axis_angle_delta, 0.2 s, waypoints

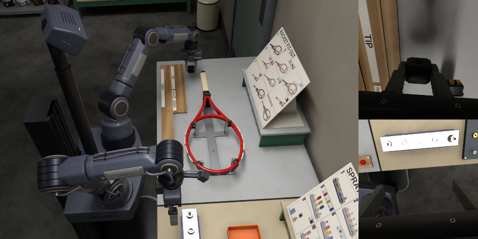R 307 -386 345, 0 0 -100, 0 -100 0, 110. L 439 613 76, 0 -1 -100, 100 -8 0, 37. Base. Camera 322 -901 1231, 2 70 -72, 100 -5 -3

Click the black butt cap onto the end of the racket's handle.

right position: 0.0 0.0 0.0
left position: 3.9 -0.2 -0.2; rotation: 0.11 0.04 0.99 4.0; gripper: 2.7
base: 0.0 0.0 0.0
